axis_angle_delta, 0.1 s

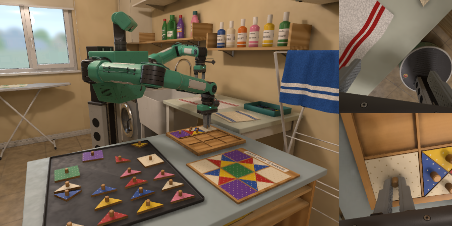R 599 58 38, 0 0 -100, -49 -87 0, 11. L 405 412 222, 0 0 -100, 0 -100 0, 110. Base. Camera 1021 -1093 439, -48 84 -26, 87 50 -1

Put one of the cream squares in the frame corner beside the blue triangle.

right position: 0.0 0.0 -0.1; rotation: -0.99 0.03 -0.10 0.1; gripper: 2.6
left position: 0.0 0.0 0.0; rotation: 0.80 -0.60 -0.02 0.1
base: 0.0 0.0 0.0
